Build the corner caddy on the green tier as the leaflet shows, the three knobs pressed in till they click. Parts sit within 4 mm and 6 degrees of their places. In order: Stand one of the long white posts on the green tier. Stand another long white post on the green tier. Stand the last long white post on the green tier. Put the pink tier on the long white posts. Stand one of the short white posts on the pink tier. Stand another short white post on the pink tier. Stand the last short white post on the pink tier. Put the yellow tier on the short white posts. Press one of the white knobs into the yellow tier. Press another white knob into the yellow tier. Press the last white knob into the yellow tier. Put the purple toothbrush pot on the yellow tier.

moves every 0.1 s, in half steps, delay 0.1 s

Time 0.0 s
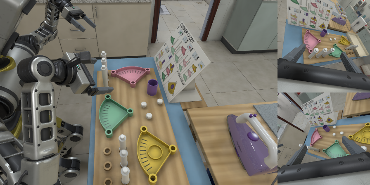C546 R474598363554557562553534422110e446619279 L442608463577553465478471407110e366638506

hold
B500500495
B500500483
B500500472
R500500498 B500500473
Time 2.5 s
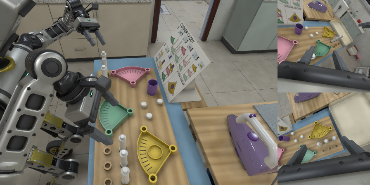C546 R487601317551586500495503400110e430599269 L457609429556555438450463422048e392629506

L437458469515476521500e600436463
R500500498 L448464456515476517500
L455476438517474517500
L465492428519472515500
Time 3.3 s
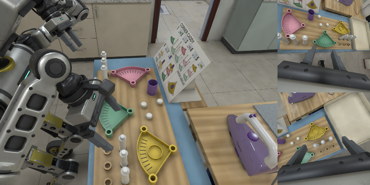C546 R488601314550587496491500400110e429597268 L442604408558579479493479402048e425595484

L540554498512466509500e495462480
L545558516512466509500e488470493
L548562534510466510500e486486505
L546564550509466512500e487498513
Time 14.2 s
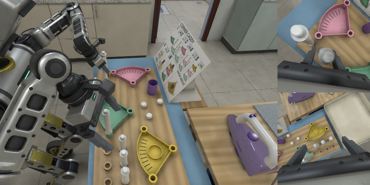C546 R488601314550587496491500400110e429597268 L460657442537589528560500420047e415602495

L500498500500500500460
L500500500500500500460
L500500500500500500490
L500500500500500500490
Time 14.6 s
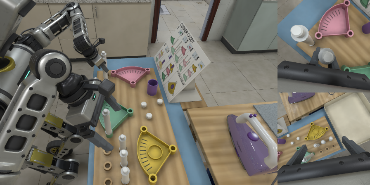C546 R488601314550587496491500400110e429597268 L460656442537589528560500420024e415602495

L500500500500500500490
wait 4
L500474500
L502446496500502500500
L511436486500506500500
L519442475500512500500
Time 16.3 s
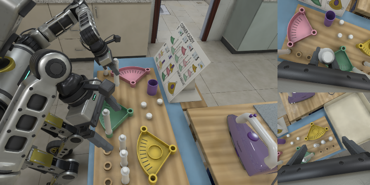C546 R488601314550587496491500400110e429597268 L481637412544589509520500402024e430591476

L556512407500538500500
L554518410500536498500
L546526418498534498500
L537532432498528498500
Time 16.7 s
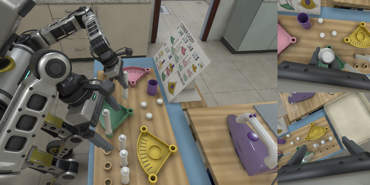C546 R488601314550587496491500400110e429597268 L493640392545589498493501400024e440594462

L526538453498520498500
L515538475500512500500
L506526492
hold
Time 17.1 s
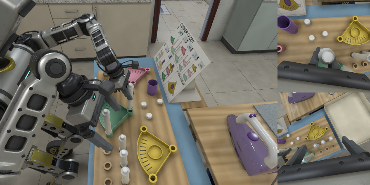C546 R488601314550587496491500400110e429597268 L498647384544589491480500402024e444599455

hold
hold
L500504500
L500508500500500498500
L500514500
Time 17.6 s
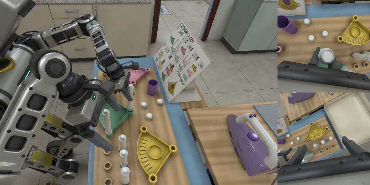C546 R488601314550587496491500400110e429597268 L498648384544589491480500402024e444600455

L500518500
L500520500
L500518500
L500512500e500498500
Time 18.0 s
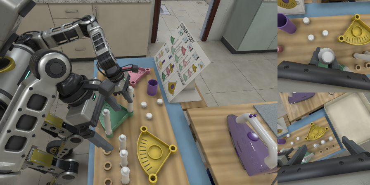C546 R488601314550587496491500400110e429597268 L498651384545589491480500402024e445601455

hold
L500500500
hold
L500500500500500500520
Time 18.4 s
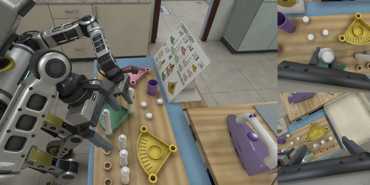C546 R488601314550587496491500400110e429597268 L498653384545589491480500402024e445601455

hold
hold
hold
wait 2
L486476503
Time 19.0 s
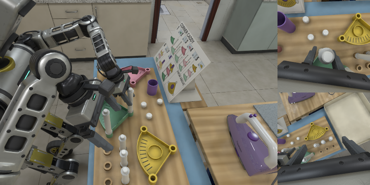C546 R488601314550587496491500400110e429597268 L498653384545589491480500402044e445601455

L470450507
L455428510
L449424514
L453430524500494500500
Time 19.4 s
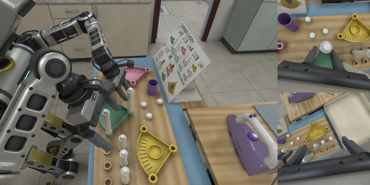C546 R488601314550587496491500400110e429597268 L492644385545589491480500402044e442596458

L458446536500488502500
L461462556500480502500
L458472576500472502500
L456478590500466500500
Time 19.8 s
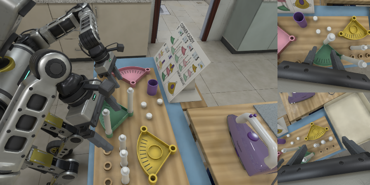C546 R488601314550587496491500400110e429597268 L483632393546589495488500401044e437590464

L451482596500464500503e451486562
L449486600502464502500e447488562
L447488600502462502500e445496562
L447492600500462502500e443504559
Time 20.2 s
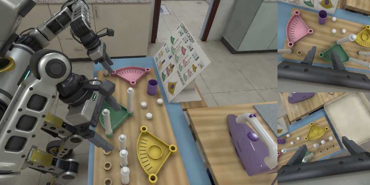C546 R488601314550587496491500400110e429597268 L473628412546589506513500401047e427587478

L447496600500464502500e439510559
L449502600500464502500
L453510600502462502500
L459522596502462502500
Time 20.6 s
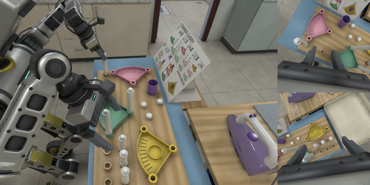C546 R488601314550587496491500400110e429597268 L461627433542589517539499408047e414590491

L468534589500466502500
L481540571500474500500
L492538550502480500500
L497522524
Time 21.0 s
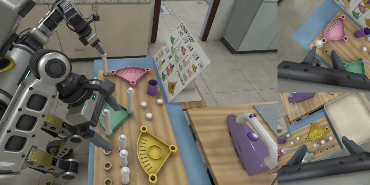C546 R488601314550587496491500400110e429597268 L454633451537589526560499420047e402598500

L500508508
hold
hold
L506524504
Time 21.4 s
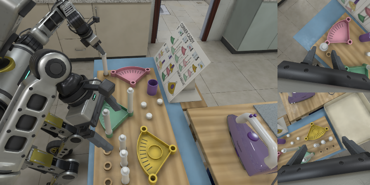C546 R488601314550587496491500400110e429597268 L454636455535589529563500423047e401600501

L510552506
L514574511e496524508
L513580513
L512570511
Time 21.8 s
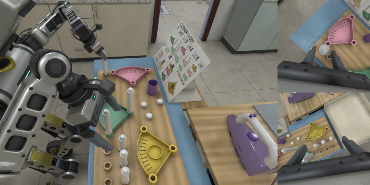C546 R488601314550587496491500400110e429597268 L456647456535589529563500423047e401603502

L508552506
L504528502
hold
L500500500
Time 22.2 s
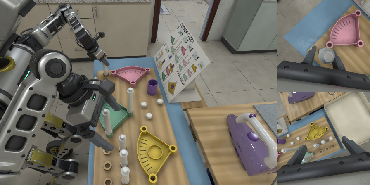C546 R488601314550587496491500400110e429597268 L458657458535589529563500423047e400607503

L500498500500500500460
L500500500500500500460
L500500500500500500465
hold
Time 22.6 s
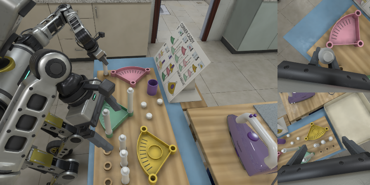C546 R488601314550587496491500400110e429597268 L458657458535589529563500423024e400607503

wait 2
L502470500
L502442496500502500500
L505432486500510500500
L507440476500518500500
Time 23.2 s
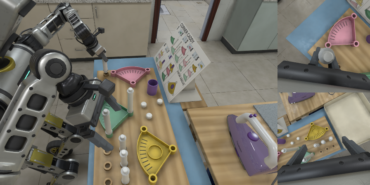C546 R488601314550587496491500400110e429597268 L458649457536589528562500422024e400606503

L512452461500526500500e517472487
L515464445500532500500e525468481
L517474429500536500500
L518482415500538500500
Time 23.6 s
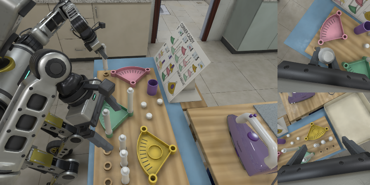C546 R488601314550587496491500400110e429597268 L461639448540589521545500411024e404600500

L517494403500538500500
L517502397498538500500
L517510397498538500500e556482451
L515514401498538500500
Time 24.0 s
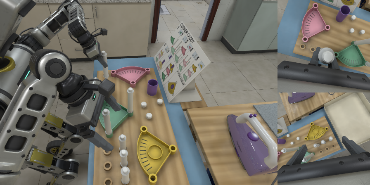C546 R488601314550587496491500400110e429597268 L464638427544589509519500402024e416595492

L512522410500536500500
L512530422498532500500
L509538446498524500500
L503538470500514500500
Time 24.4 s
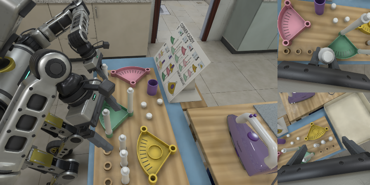C546 R488601314550587496491500400110e429597269 L467644409545589497494500400024e427594482

L501524488500506500500
L500508496
hold
hold
L500504500
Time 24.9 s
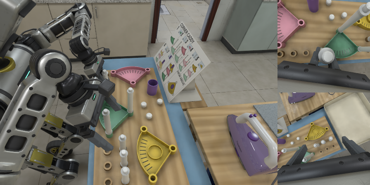C546 R488601314550587496491500400110e429597269 L467648406545589495490500401024e430596480

L500508500500500498500
L500514500
L500520500
L500522500
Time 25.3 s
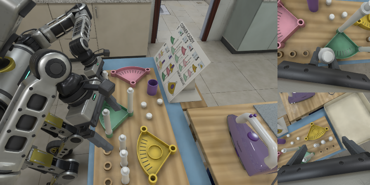C546 R488601314550587496491500400110e429597269 L467650406545589495490500401024e430597480

L500520500
L500512500
hold
hold
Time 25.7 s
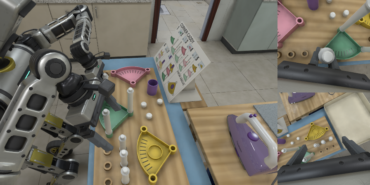C546 R488601314550587496491500400110e429597269 L468653406546589495490500401024e431599480

L500502500500500500520
hold
hold
hold
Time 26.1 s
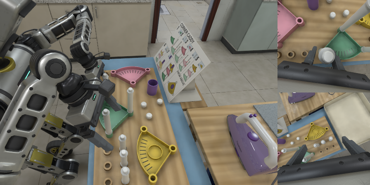C546 R488601314550587496491500400110e429597269 L468653406546589495490500401044e431599480

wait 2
L486478501e492482504
L470452503e484468507
L458432504e476460509
L456430506
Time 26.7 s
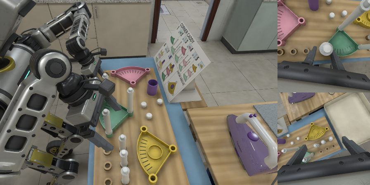C546 R488601314550587496491500400110e429597268 L463647406546589495490500401044e429596480

L463444510500502502500
L477464517500506502500
L495492526500510502500
L512512535500514500497
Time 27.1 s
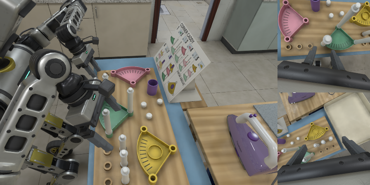C546 R488601314550587496491500400110e429597269 L457636409545589494487500401044e423591483

L528534549500518500500
L539546562500524500493
L549554568500528502500
L553554571502530502493
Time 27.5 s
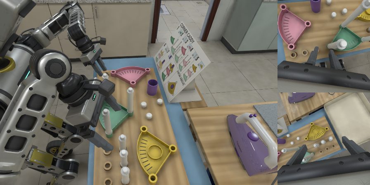C546 R488601314550587496491500400110e429597269 L463644420543589487472500404034e416600493

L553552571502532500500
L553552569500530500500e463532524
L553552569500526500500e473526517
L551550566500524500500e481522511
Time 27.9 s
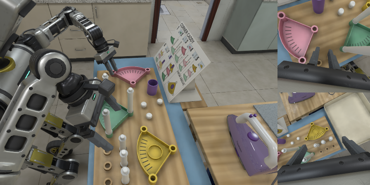C546 R488601314550587496491500400110e429597268 L474655435538590478452499412027e407610501

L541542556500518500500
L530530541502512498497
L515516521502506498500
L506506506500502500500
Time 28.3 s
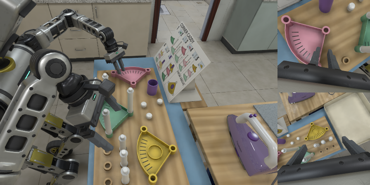C546 R488601314550587496491500400110e429597269 L482663446536590474442500419024e404614502

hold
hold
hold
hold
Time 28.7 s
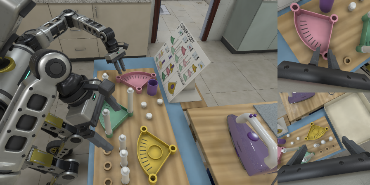C546 R488601314550587496491500400110e429597269 L483664446535590474441500419024e404614502

L515500479
L530498457
L536500450
L530500455
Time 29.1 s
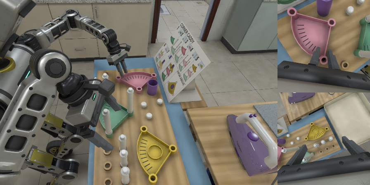C546 R488601314550587496491500400110e429597269 L487663440535590474441500419024e409613500

L517500475
L506498490
hold
L500500500
hold
